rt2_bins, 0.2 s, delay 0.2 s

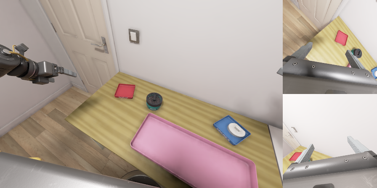R 481 -424 462, 96 19 -18, 20 -98 4, 110. L 449 442 339, 63 -5 -77, 21 -95 23, 110. Base. Camera 128 14 656, 66 12 -74, 17 -98 0

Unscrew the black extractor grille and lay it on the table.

0 128 128 128 128 128 128 0 132 128 106 106 131 139 0 128 128 128
